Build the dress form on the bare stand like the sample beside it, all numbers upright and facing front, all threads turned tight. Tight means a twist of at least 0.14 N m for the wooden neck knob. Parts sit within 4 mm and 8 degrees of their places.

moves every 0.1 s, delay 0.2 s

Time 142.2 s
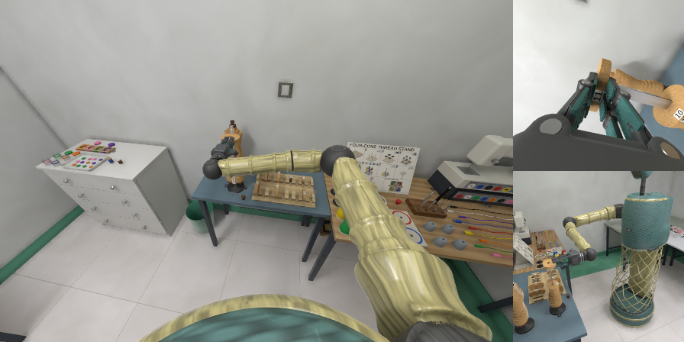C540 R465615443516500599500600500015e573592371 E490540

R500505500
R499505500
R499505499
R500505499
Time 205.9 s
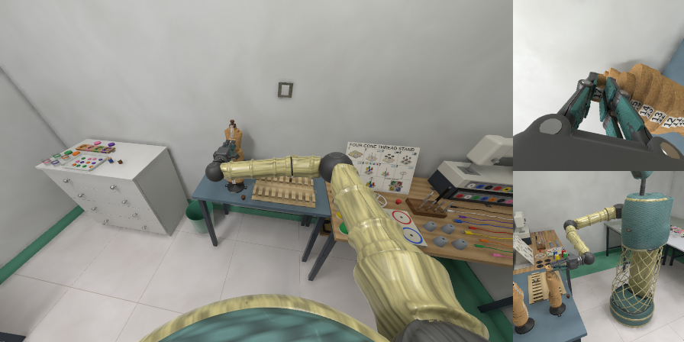C540 R466622447515500599500600500016e574599370 E490540

hold
hold
hold
hold
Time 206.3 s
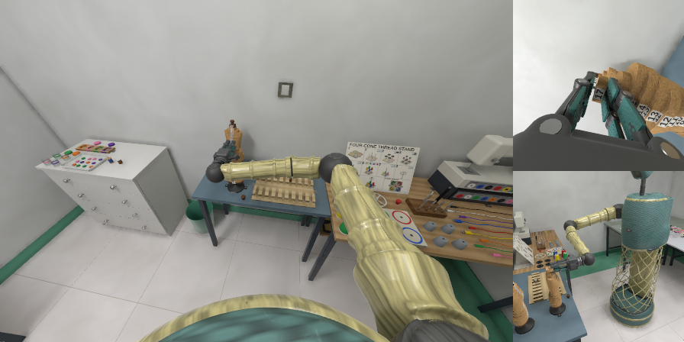C540 R466622447515500599500600500022e574599370 E490540

R498502489
R500504478
R518500475499500499500
R540496479497499498506e546496492
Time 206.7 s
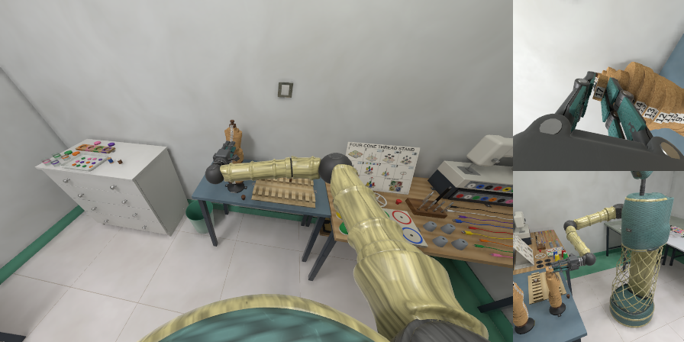C540 R465623442515500599500600500022e574599370 E490540

R555499491492495495500
R561507502487492491500
R559512509482488488500e574475476
R554516512478486486500e569473473
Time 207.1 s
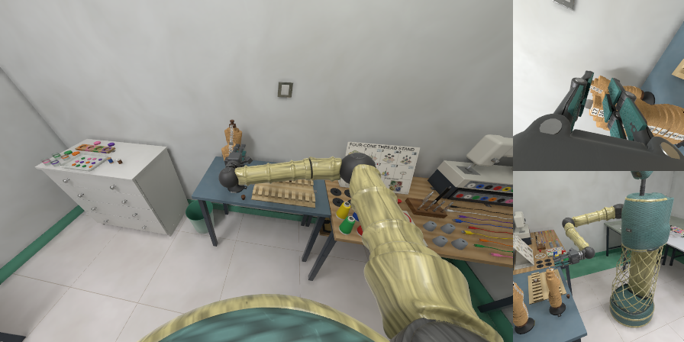C540 R486624437509510599508599489028e598594365 E490540

R551519513476484485500e560471472
R548521514475483485500e550471473
R545522515475483486500e539471477
R542522515475482487500
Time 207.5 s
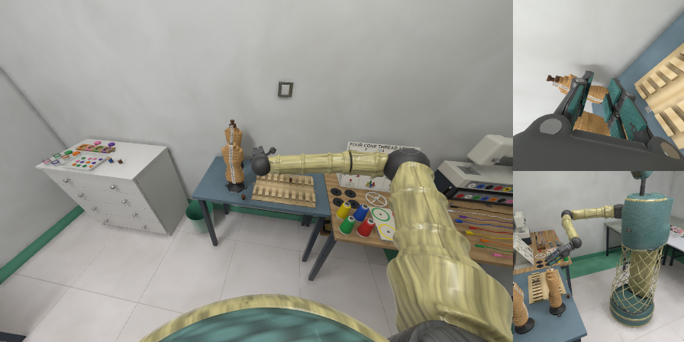C540 R509633443493543590536585462028e625583353 E490540

R538522514477482488500
R534520513479483489500e508478493
R531521512480484489500e500485499
R529521512482484489500e495490503
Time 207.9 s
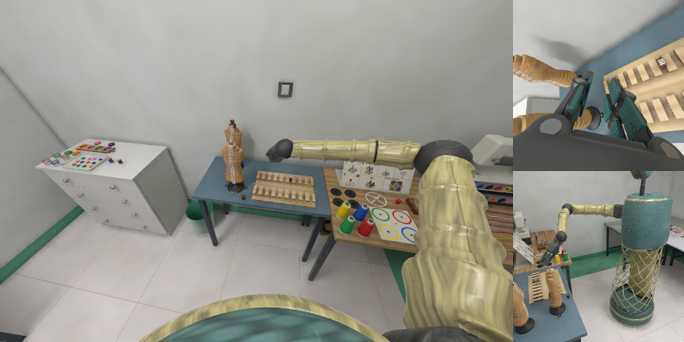C540 R526642450483573566562560450028e634571347 E490540

R528522511482484489500e491494506
R527523511482484489500e486500510
R528526513481482488500e479505515
R529531514480480487500e473512518
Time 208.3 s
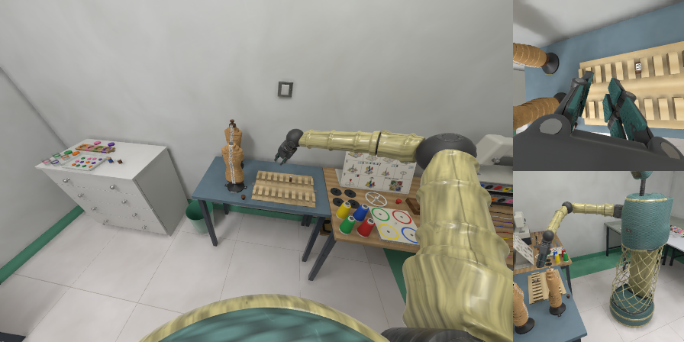C540 R539652455484590540582535455028e630568350 E490540

R531537515480480487500
R531543517482481488500
R527547517487485490500
R522548515492491493500
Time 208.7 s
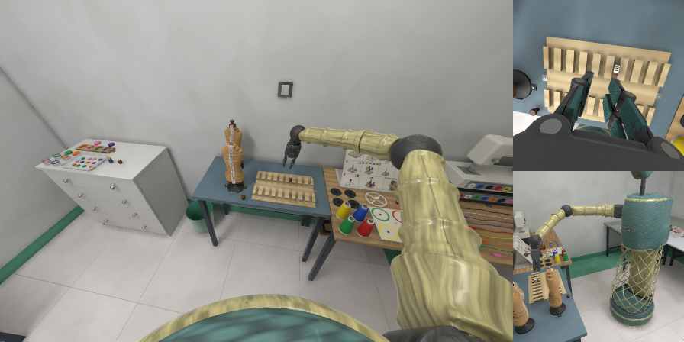C540 R553668463494599508597508476028e616576359 E490540

R513538510496496496500
R506527506
R501513503
hold
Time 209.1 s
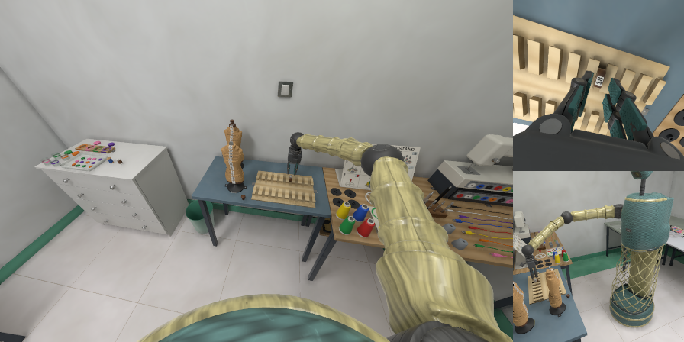C540 R559686468499600499599501484028e604587363 E490540

hold
hold
R500505499
R500510499
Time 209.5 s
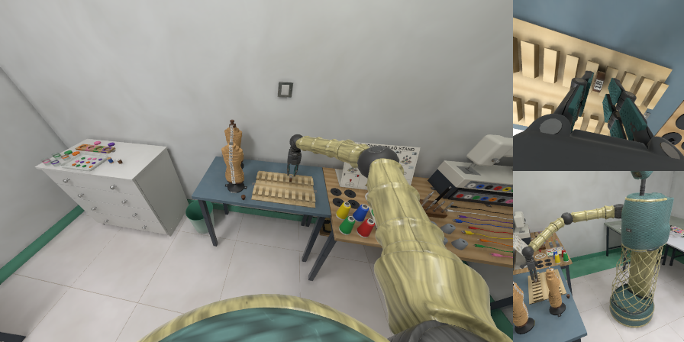C540 R559686468499600500599500484028e603588364 E490540

R500514499
R500515500
R500513500
R499508500
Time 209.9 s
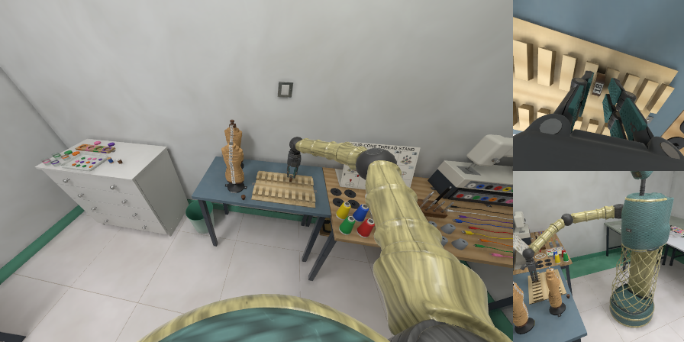C540 R559692468499600500599500484028e602591364 E490540

R499504499
hold
R500499500
R500499500500499500471
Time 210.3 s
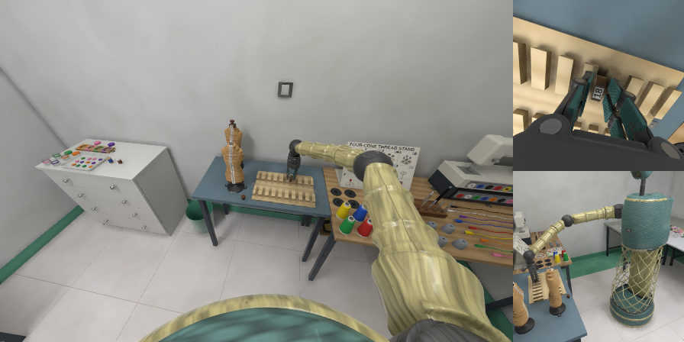C540 R559695468499600500599500484028e601593364 E490540

hold
hold
hold
hold
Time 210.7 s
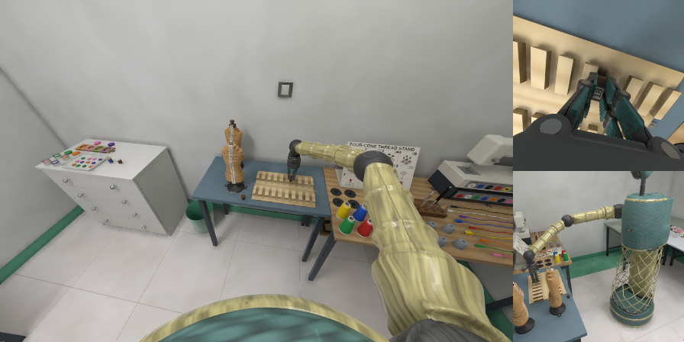C540 R559695468499600500599500484015e601593364 E490540

hold
R499489500
R499477499
R496465498502502501500
R492458495503503502500
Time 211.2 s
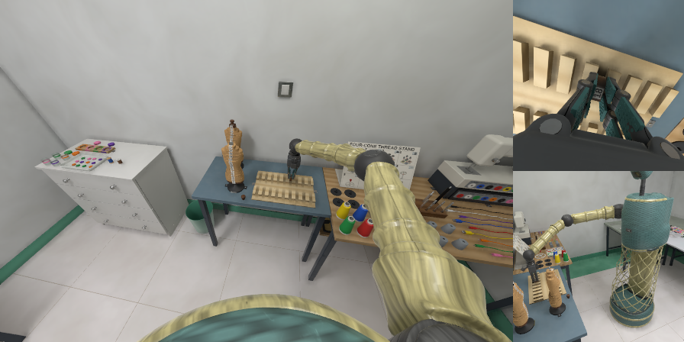C540 R559688468499600500599501484015e603590364 E490540

R484451492507506505500
R478448490511510508500
R474449489515514512500
R471452488518516514500
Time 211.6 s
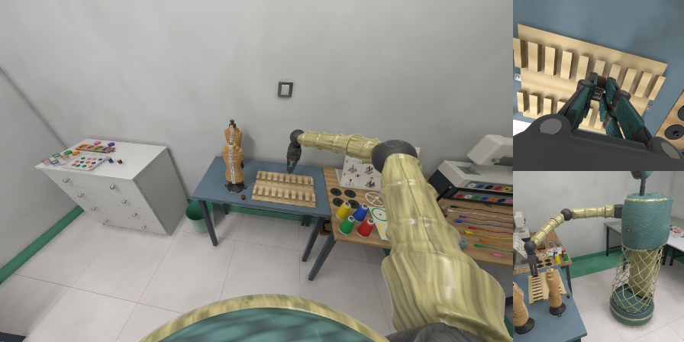C540 R552667465492599515596512473015e615577359 E490540

R470458488519517515500e536485477
R470462489519516514500
R471466490519515514500
R471470489518515513500
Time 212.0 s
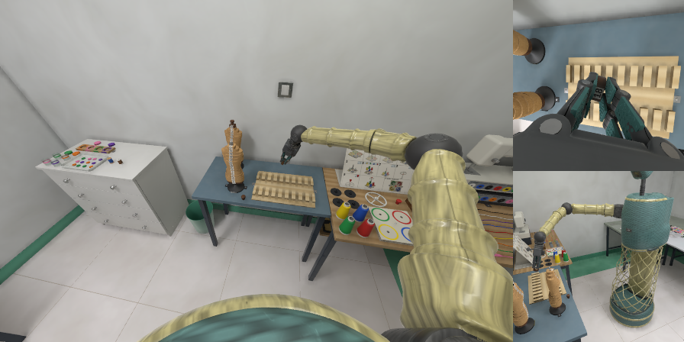C540 R541651460481589542583538459015e630569350 E490540

R471471489517515513500e511504492
R470472490517514512500e505512497
R469472490518515513500e502518500
R467471490519517514500
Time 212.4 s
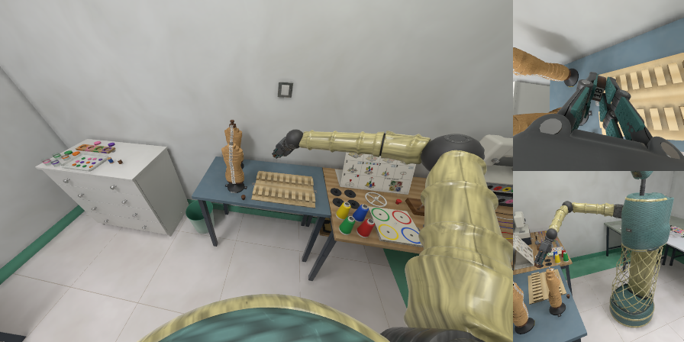C540 R528637455478570568564563456015e635569346 E490540

R464471490520518514500
R461471490522518514500
R458471491522519515500
R457472491522519515500e454531527
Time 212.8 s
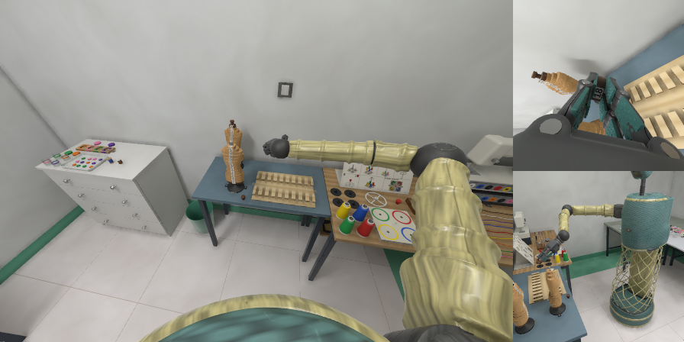C540 R513625451486542590537586465015e629578351 E490540

R453474490521518514500
R450477491520517513500
R447481493516515510500
R446486495512512508500e433517522
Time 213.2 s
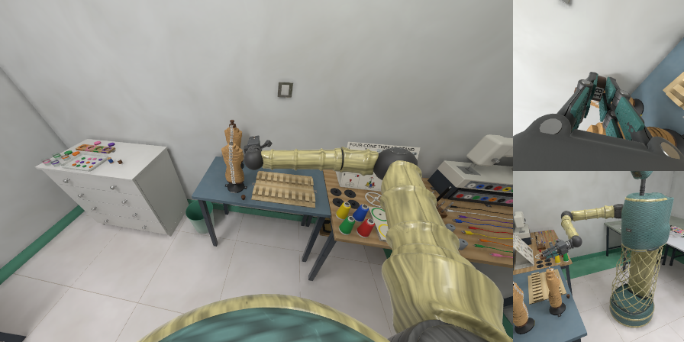C540 R493612446505512599509599488015e607588362 E490540

R452494498507507505500
R461502501504503502500
R471507503
R479511503
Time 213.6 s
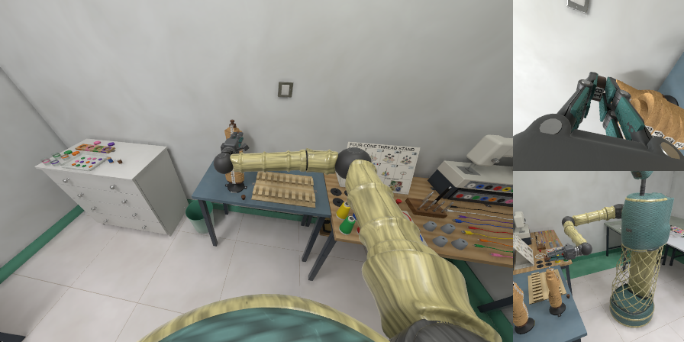C540 R472609445516500599499600500015e582593370 E490540

R487512503
R492511502
hold
hold
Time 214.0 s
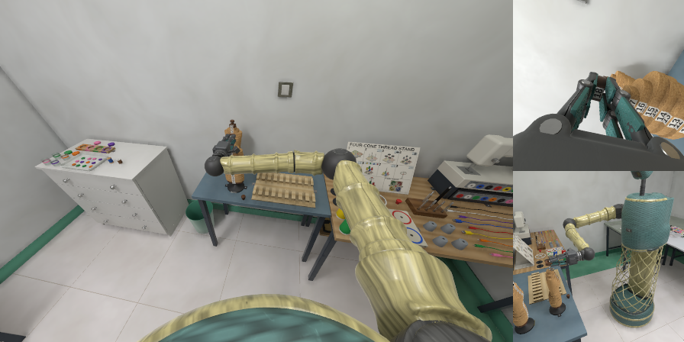C540 R466613446516500599500600500015e575595371 E490540

hold
R500501500
R499502501
R499503501
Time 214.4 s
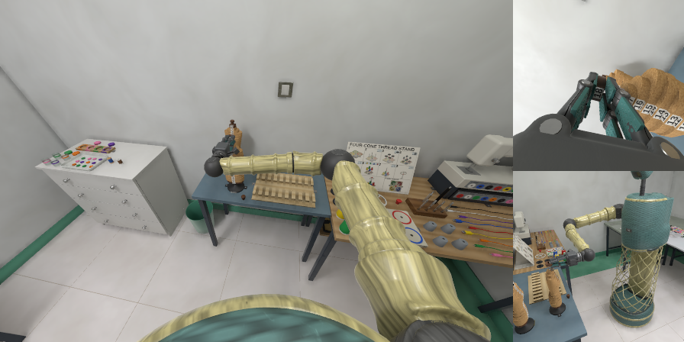C540 R465614447515500599500600500015e574595371 E490540

R500504500
R500505499
R500505500
R500506500
